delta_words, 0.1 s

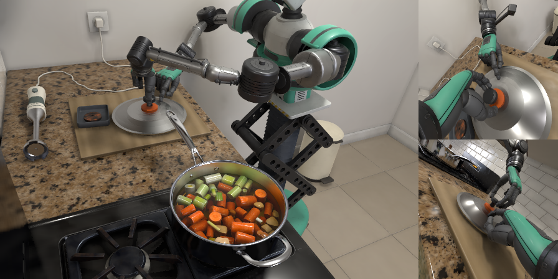R -123 595 1098, -19 89 -42, -38 -46 -80, 0, tips 33 78 95, 28 109 121, 5 40 64, -10 37 59, -22 37 54. L -164 526 979, 0 100 -1, 12 -1 -99, 47, tips 15 -15 124, 23 -77 125, 6 -78 125, -10 -41 60, -22 -40 55. Base. Camera 1521, 4 57 82, 100 -7 0

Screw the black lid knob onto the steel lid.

R down 2 away 1 tipaway 0t500500500i499495502m500500500r500500500l500500500 L up 2 away 1 ccw 27 open 1t500500500i500500500m500499500r500500504l500500503 B500500500
